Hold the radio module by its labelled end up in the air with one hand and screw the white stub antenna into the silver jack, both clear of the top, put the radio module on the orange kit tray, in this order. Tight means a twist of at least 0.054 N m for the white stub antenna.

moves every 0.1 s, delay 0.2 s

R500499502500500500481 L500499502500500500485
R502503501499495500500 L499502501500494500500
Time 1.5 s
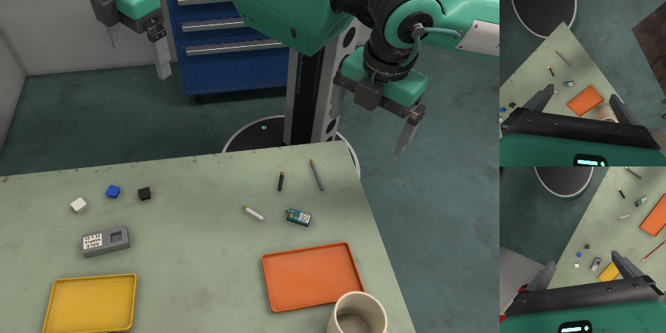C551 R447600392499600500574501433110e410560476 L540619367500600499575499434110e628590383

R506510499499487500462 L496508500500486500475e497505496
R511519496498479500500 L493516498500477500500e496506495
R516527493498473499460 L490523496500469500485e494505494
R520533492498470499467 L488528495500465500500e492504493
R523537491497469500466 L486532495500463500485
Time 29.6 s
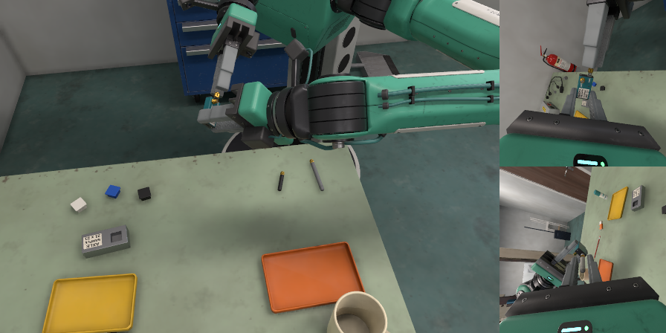C551 R479607380482535408444573539018e418551477 L476612367418546534554582519024e611595371

R500499502510481551500
R500499502510481551500
R500500502510482547500e546469513
R500499502507488530500
hold
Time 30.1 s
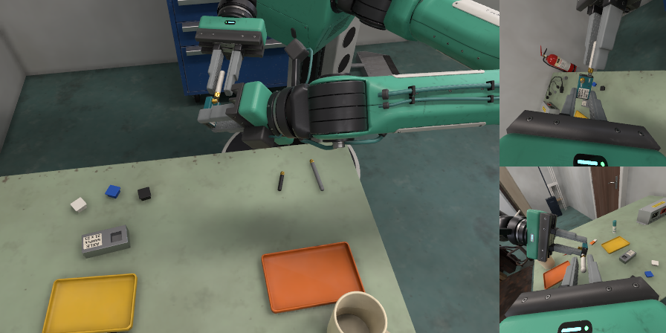C551 R479607380482535408402490516018e440531485 L476612367418546534554582519024e611595370

hold
R498500501500500500482
hold
hold
hold
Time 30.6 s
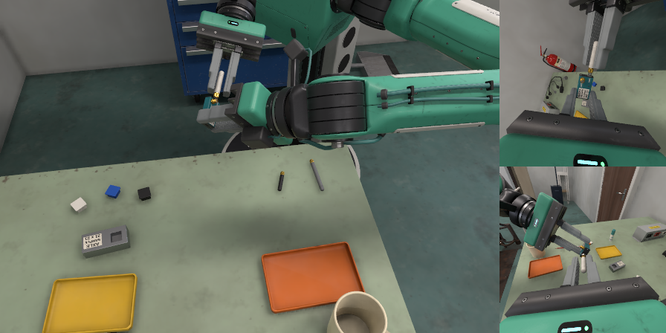C551 R479607380482535408403479511008e443529486 L475612367418546534554582519024e611595370

R501499502499501496500
R501499501496508480500
R501499501492514462500
R500499501490517452500
R499499501490518450500
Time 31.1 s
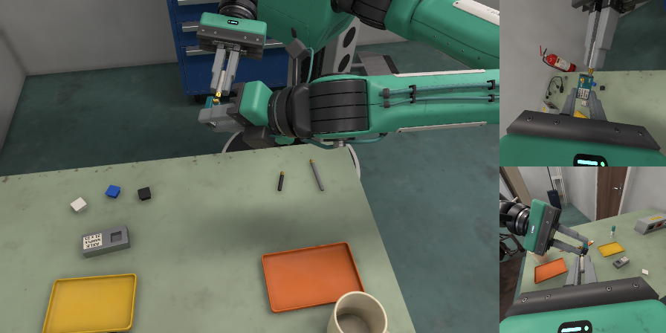C551 R479607380481535408403507523008e435534483 L476612367418546534554582519024e611595370

R500499502490518451500e462539485
R501499502490518452500
R501499502490518451500
R500499501490518451500e472545487
R499499501491518452500
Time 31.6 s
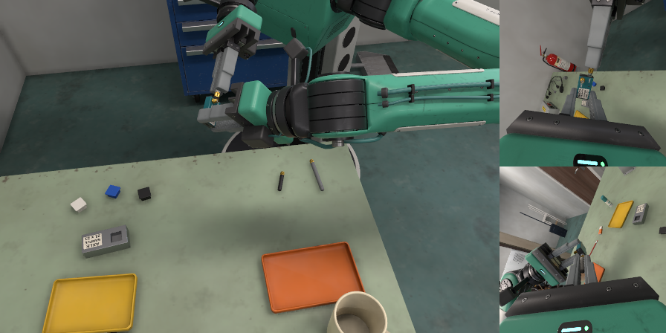C551 R479607380481535408459582539008e415555475 L476612367418546534554582519024e611594371

R500499502491518452500
R500499502490518451500e483551488
R500499502490518451500
R500499502490518451500e491551489
R500499502490518451500
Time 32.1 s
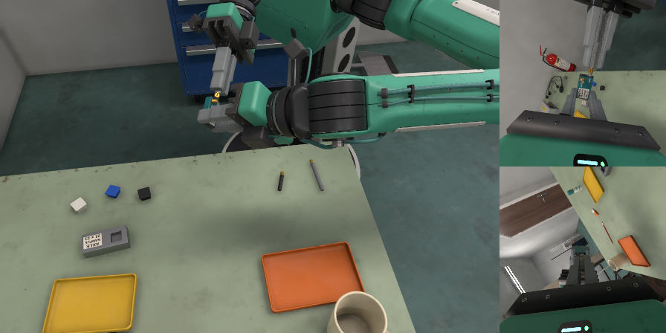C551 R479607380482535408551583522008e405580469 L475612367418546534554582519024e611594371

R500499502491518452500
R500500502491518452500e501554491
R501499501490518451500
R501499502490518451500e510555492
R501500502491518452500
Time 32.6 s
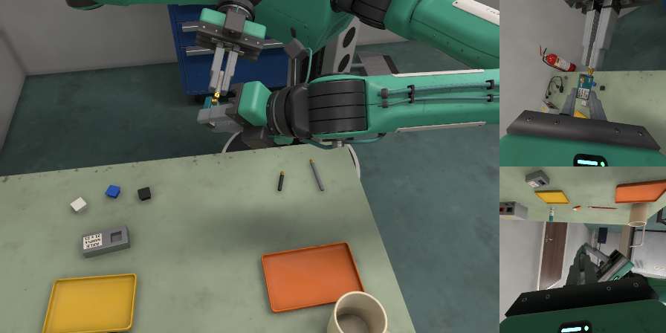C551 R479607380482535408598511485008e405608464 L475612367418546534554582519024e611594371

R501499502490518451500e520553493
R501499502490518451500
R501499502490518452500e526551496
R501499501490518452500
R501499501490518452500
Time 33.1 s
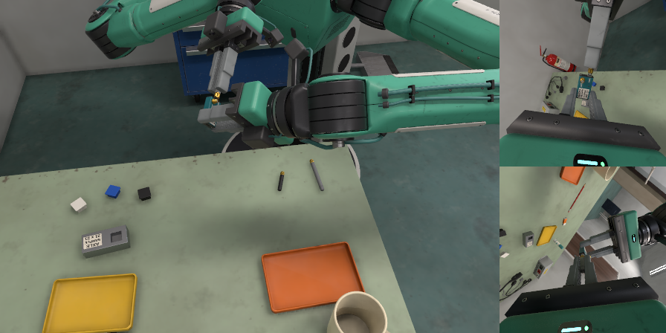C551 R479607380481535408558429461008e416636460 L476612367418546534554582519024e611594371

R501499501490518451500e541547499
R501499502490518452500
R501498502489518452500e547538502
R500498501490517455510e540529502
R500498501494510471500
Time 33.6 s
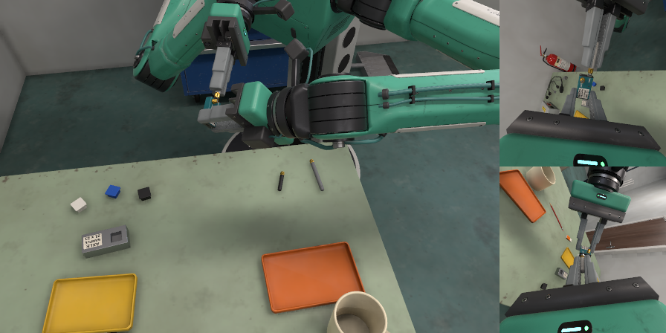C551 R479608380481535408467410472008e439660460 L476612367418546534554582519024e611594370

R501499501497503490500e506504501
hold
hold
R500499502500500500500
hold
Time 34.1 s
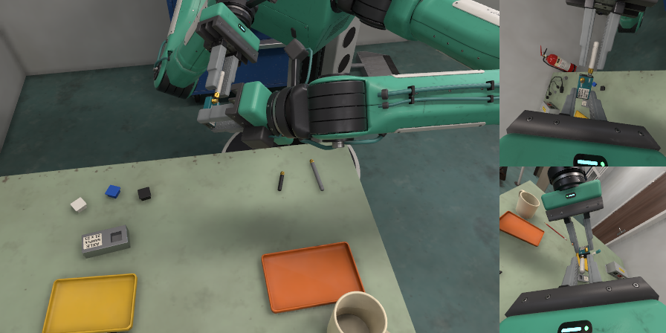C551 R479607380482535408443420481018e444664461 L475612367418546534554582519024e611594370

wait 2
R501498502504492520500
R501498502508485540500e457469497
R499499502509482548500
R499500501510481549500e453458501
R501499501510481548500
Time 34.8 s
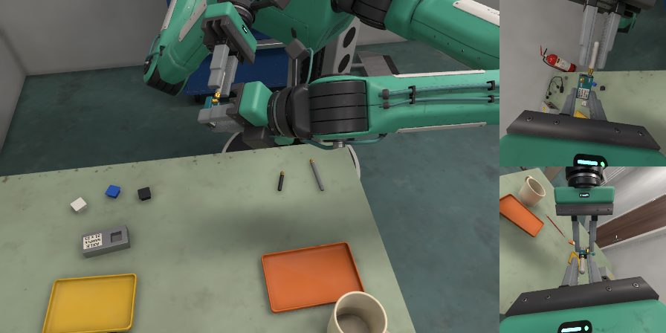C551 R479607380481534408479407469018e430654460 L476612367418546534554582519024e611595370

R501498502510481548500e463451502
R501499502510481548500
R500499502510482548500e470447505
R500499502510482548500
R500499502510481548500
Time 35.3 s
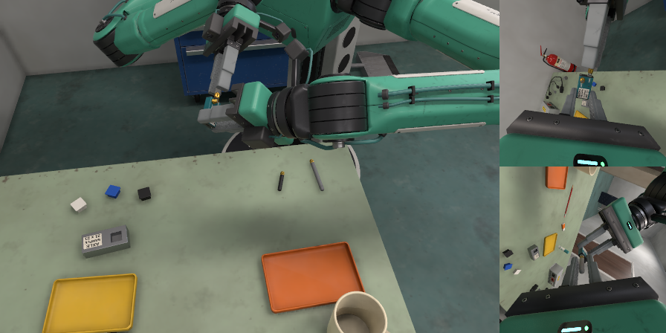C551 R479608380482534408568437463018e411628461 L476612367418546534554582519024e611595371

R500499502510481548500e484447508
R500499502510481548500
R500499502510482548500
R501499502510482548500e498446509
R501499502510481548500
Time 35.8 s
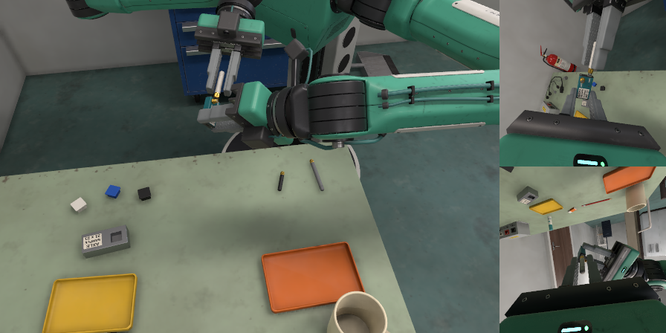C551 R479608380482535408597522490018e404600465 L475612367418546534554582519024e611595371

R500499502510481549500
R500500502510482549500e510451510
R500499502510482548500
R501499502510481548500e517450512
R501499502510482548500
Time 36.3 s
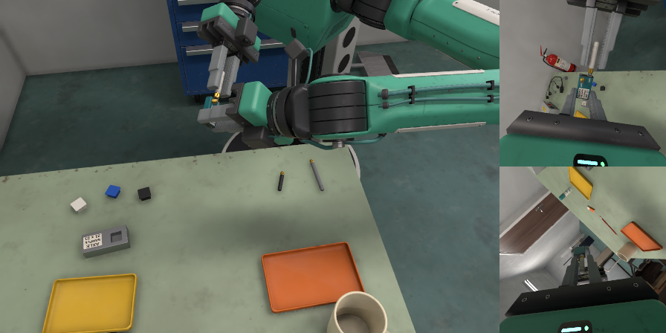C551 R479608380482534408540588525018e407572471 L475612367418546534554582519024e611595371

R500499502510482548500
R500499501510482548500
R500499501510481548500e530459513
R500499502510481548500
R500498503510482548500
